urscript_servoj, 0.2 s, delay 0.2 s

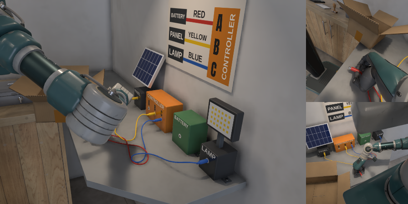R joints 47 53 -81 112 -85 57 140, 308 -62 929, -33 -2 -95, -3 100 0, 0, tips 17 36 105, 19 56 108, 6 44 66, -10 40 59, -21 39 53. Torso joints 843. Base. Camera 88 -869 1410, 48 79 -38, 86 -51 3
servoj([0.8253, 0.9174, -1.4135, 1.9563, -1.4787, 0.9905, 2.4409])
rq_move(255)
set_thumb([0.017, 0.036, 0.105])
set_index([0.019, 0.056, 0.108])
set_middle([0.006, 0.044, 0.066])
set_ring([-0.010, 0.040, 0.059])
set_little([-0.021, 0.039, 0.053])
set_torso([0.843])
set_base([0.000, 0.000, 0.0000])

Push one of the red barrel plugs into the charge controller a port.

servoj([0.8487, 0.9037, -1.4061, 1.9497, -1.4532, 1.0309, 2.4222])
set_thumb([0.021, 0.054, 0.094])
set_index([0.023, 0.038, 0.095])
set_middle([0.006, 0.045, 0.062])
set_ring([-0.011, 0.042, 0.057])
set_little([-0.021, 0.040, 0.052])
set_base([0.000, 0.000, 0.0002])
